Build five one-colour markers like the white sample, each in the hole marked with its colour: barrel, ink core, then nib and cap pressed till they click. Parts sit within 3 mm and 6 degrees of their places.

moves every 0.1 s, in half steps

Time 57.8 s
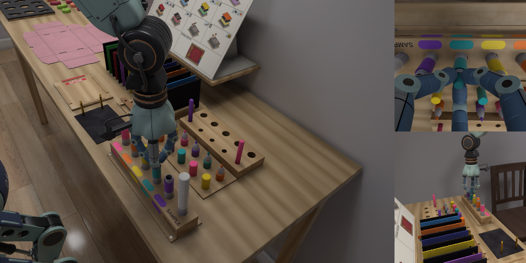C540 R487613360504600499486501599007t500487646i509505646m489505646e424489365

R498500500t500498500i502501500m498501500
R502496502t500496500i504502500m496502500
R514478505t500494500i507504500m495503500
R531462512m495503500
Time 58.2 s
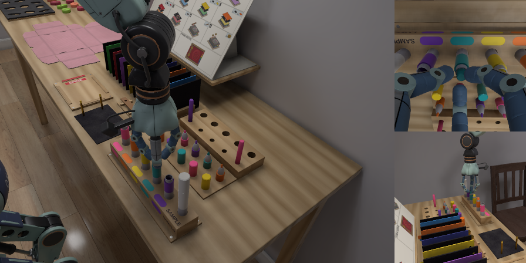C540 R489610361503600499486501599018t500481646i514508646m485508646e423489365

R558468524500500502500t500498500
R581484535m498502501
R591496538i501501501
R591500538
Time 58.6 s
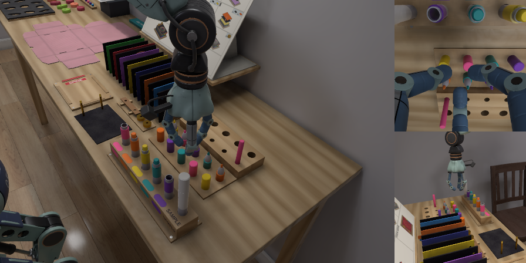C540 R505607368502600499486501599023t500480646i517510646m482510647e431494367

R589502538502500502500
R591502540
R591502538
R589502538500500500500
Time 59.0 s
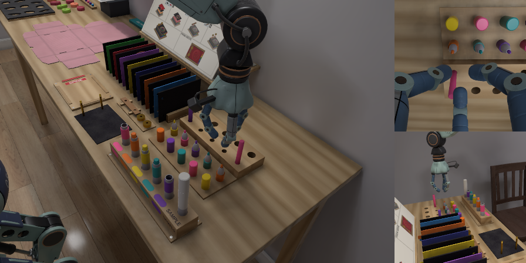C540 R525607377500600500486500599024t500480646i517510647m482510647e444507369

R574506531
R556512522
R529508512
hold
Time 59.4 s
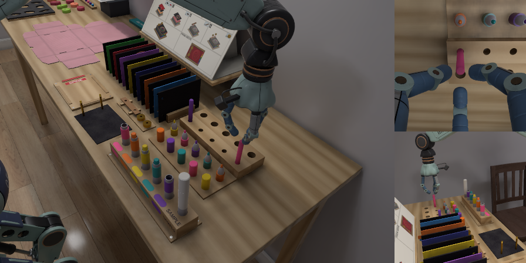C540 R535608381500600499486500599024t500480646i517510647m482510647e453519371

R500500500
R500500500
R500502500
R500512500
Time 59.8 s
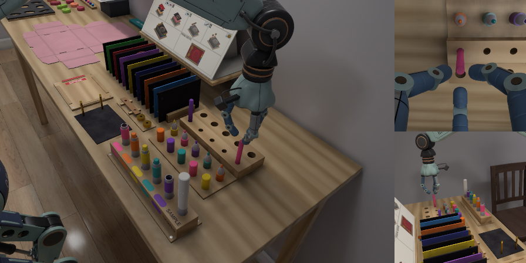C540 R535609381500600500486500599024t500480646i517510647m482510647e453519371

R500522500t500505500i495497500m505497500
R502528500
R502528500i495497500m505497500
R500520500t500505500i495497499m505497499
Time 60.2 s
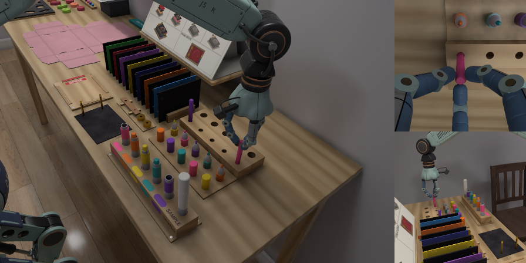C540 R535615381500600500486500599013t500485646i512507647m487507647e454521371

R500510500i495497499m505497499
R500504500t500505500i495497500m505497500
Rt500502499i497498498m503498498
Rt500506497i492495495m508495495
Rt500510494i487492491m513493491
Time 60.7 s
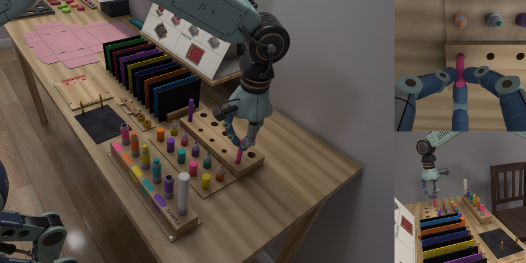C540 R535615381500600500486500599008t500488647i510506647m490506647e454522371

R500498500i486492491m513493492
R500478500
R498452500i487493492
R484426501
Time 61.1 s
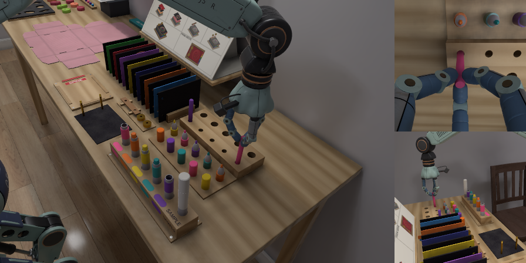C540 R535611381500600500486500599007t500488646i509506646m490506646e453520371

R466410504
R436418508
R413440512
R399460515500500502500
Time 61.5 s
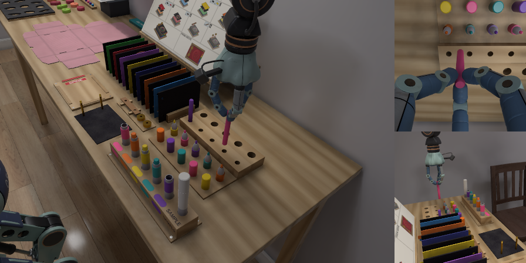C540 R522594382501600500486500599007t500488646i509506646m490506646e440503372

R393474513
R389484514
R389490516
R391496516
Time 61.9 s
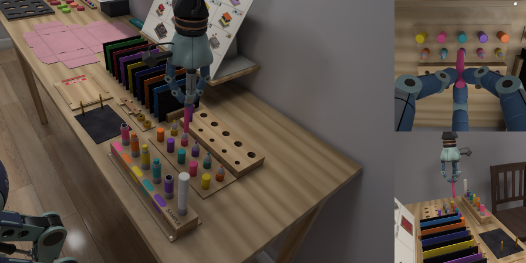C540 R498590385501600500486500599007t500488646i509506646m490506646e422489372

R389498516
R387500514
R391500514
R405500513
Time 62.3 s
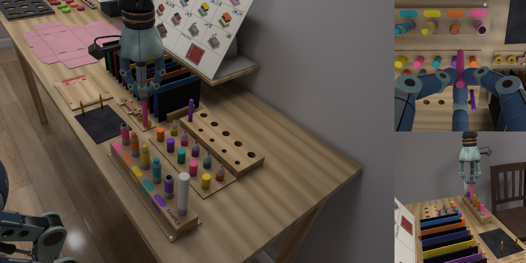C540 R474590388501600500486500599007t500488646i509506646m490506646e403480370

R425500511
R456500507
hold
R502500500
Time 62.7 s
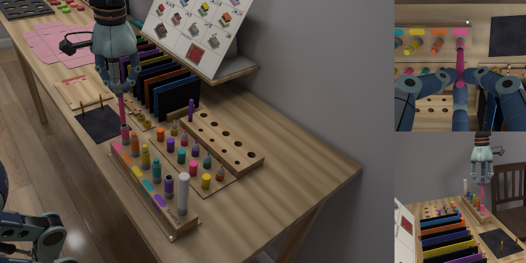C540 R464590390500600500486500599007t500488646i509506646m490506646e396478368

hold
hold
R500504500
R500510500500500498500
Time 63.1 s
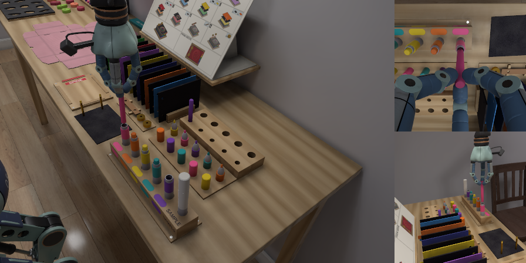C540 R464590389500600500486500599007t500488646i509506646m490506646e396478369

R500516500
R498522500i488492493
R500542500
R500562500
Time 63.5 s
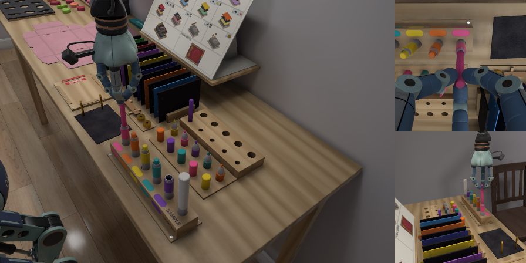C540 R464596389501600500486500599007t500488646i510506646m490506646e399479370

R500574500
R500576500
R500558500
R500538500
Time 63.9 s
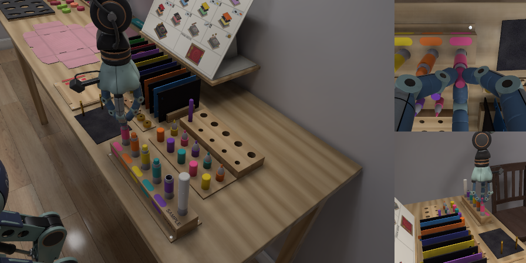C540 R464611390500600500486500599007t500488646i510505646m490506646e409483373

R500518500
hold
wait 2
R500500500t500505498i494496497m506496497
Rt500499500i499500500m501500500
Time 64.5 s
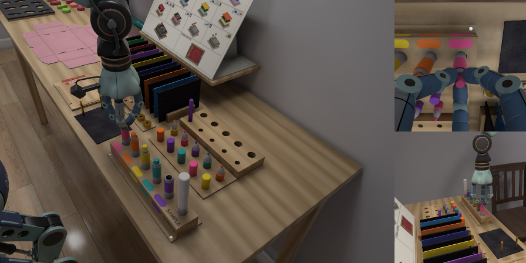C540 R464613390501600500486500599007t500488646i510506646m490506646e411483374

R500498498t500498500i502501500m498501500
R502494500t500496500i504502500m497502500
R509476507t500494500i507504500m494504500
R521460517t500494500
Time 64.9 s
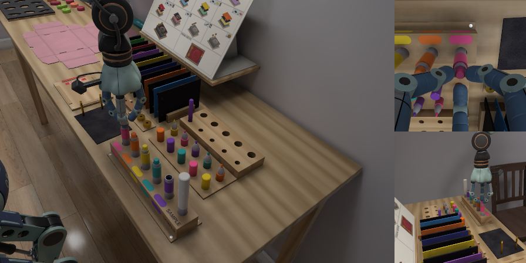C540 R465609391501600500486500599018t500482646i515508647m486509646e409483373

R544468533
R565486548t500499500m498501500
R576498557
R578500559
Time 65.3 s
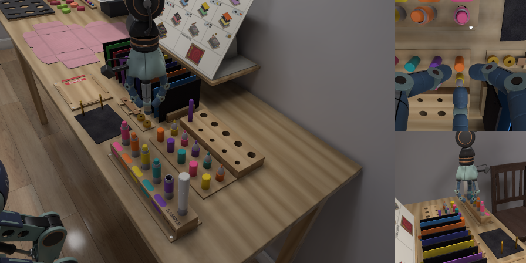C540 R479606401500600499486501599024t500480646i518510647m483510646e416486377

R576500557
R576500557
R574502557
R572502555502500500500
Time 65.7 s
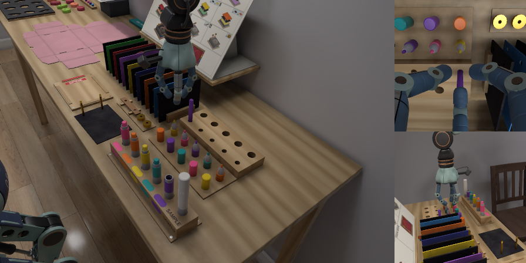C540 R495606414500600500486500599024t500480646i518510647m483510646e427496383

R561508546
R544512533500502500500
R523508518
hold
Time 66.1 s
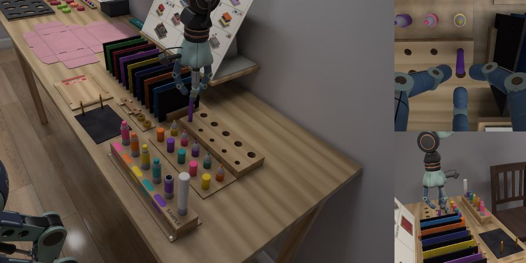C540 R503608420499600499487501599024t500480646i518510647m483510646e435504388

R500500500
hold
R500504500
R500514500
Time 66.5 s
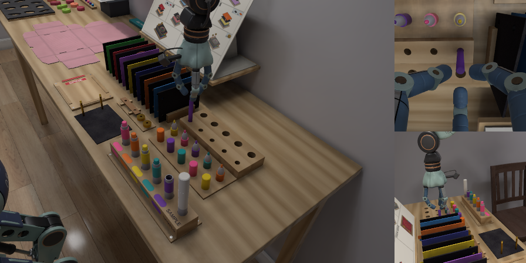C540 R503609420500600500487500599024t500480646i518510647m483510646e435504388

R500524500t500505500i495497500m504497500
R500528500
R500528500t500505500i495497500
R500520500t500505500i495497500m504498500
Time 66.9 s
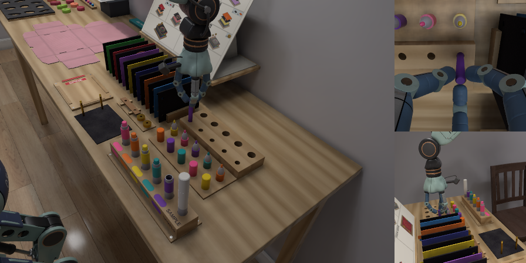C540 R503614420500600500487500599014t500486646i513507647m486508647e437506389

R500510500t500505500i495497500m504498500
R500504500t500505500i495497499m504498500
Rt500501499i497499498m502499499
Rt500504497i493496495m507496496
Rt500508495i488493492m512493493
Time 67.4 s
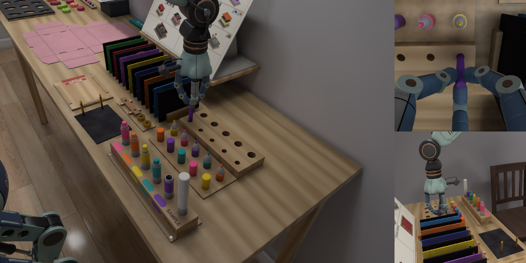C540 R503615420500600500487500599009t500488646i510506647m489506647e437506389

Rt500511495i486492492m514492492
Rt500510495m513493492
R500488500
R500466500
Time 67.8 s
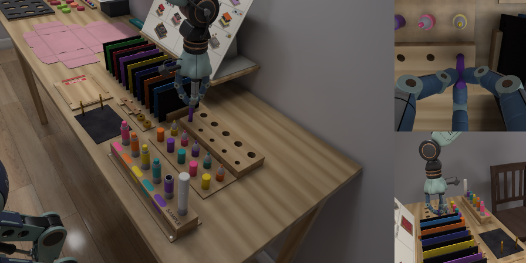C540 R503614420500600500487500599007t500489646i510505646m489506646e437506389

R499440492
R496418478
R493416454
R491430426
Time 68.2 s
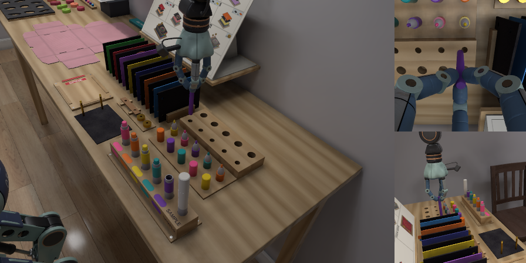C540 R503599415500600500487500599007t500489646i510505646m489506646e431499384

R490452406
R487468397
R486478391
R486488391
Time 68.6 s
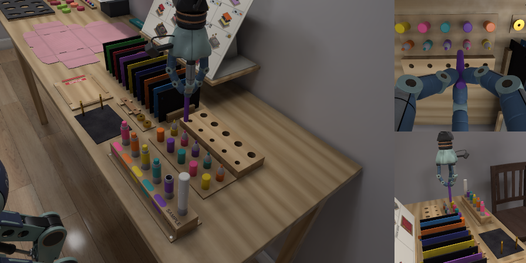C540 R500591393500600500487500599007t500489646i510505646m489506646e424491375

R486494391
R486498391
R487498393
R487500393
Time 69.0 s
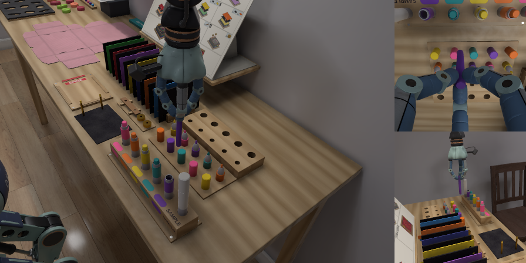C540 R498590369500600500487500599007t500489646i510505646m489506646e421487367

R487500399500500500500
R488500415
R492500444
R496500476
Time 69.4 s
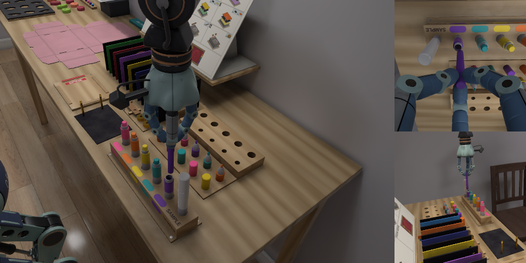C540 R495590351500600501487499599007t500489646i510505646m489506646e420486361

R500500496
hold
hold
R500506498
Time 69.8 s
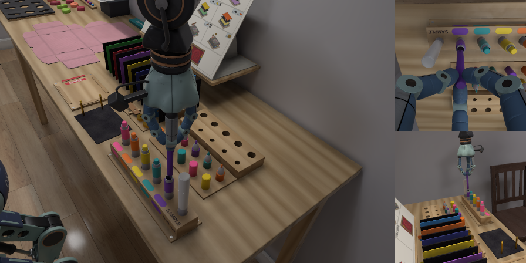C540 R495590351500600500487500599007t500489646i510505646m489506646e420486361

R498510498
R498514498
R500522500
R500542500
